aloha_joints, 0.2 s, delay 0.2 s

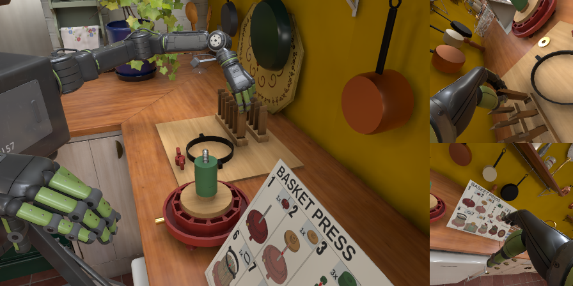R joints 118 76 -88 117 -93 61 -154, 478 -278 1223, 31 11 -94, 89 32 33, 96, tips 15 -12 123, 21 106 124, 4 106 125, -13 107 122, -28 104 102. L joints 98 79 -92 84 113 -61 -57, 507 462 1063, 22 13 -97, -62 78 -3, 7, tips 15 -37 124, 24 -58 125, 6 -59 125, -10 -41 58, -21 -40 53. Torso joints 452. Base. Camera 730 -478 1502, -28 81 -51, 95 32 -1
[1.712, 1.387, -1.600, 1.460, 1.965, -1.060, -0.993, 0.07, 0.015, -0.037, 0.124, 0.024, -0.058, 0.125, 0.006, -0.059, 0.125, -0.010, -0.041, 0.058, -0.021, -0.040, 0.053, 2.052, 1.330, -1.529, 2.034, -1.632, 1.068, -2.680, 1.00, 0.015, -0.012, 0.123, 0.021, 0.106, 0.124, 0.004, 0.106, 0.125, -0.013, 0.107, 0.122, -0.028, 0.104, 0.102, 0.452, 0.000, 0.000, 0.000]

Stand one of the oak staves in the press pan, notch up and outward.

[1.874, 1.216, -1.717, 1.640, 1.524, -1.095, -0.088, 0.00, 0.017, -0.056, 0.117, 0.021, -0.048, 0.122, 0.005, -0.050, 0.121, -0.010, -0.042, 0.057, -0.021, -0.041, 0.051, 2.051, 1.330, -1.529, 2.035, -1.633, 1.067, -2.680, 1.00, 0.015, -0.012, 0.123, 0.021, 0.106, 0.124, 0.004, 0.106, 0.125, -0.013, 0.107, 0.122, -0.028, 0.104, 0.102, 0.452, 0.000, 0.000, 0.000]
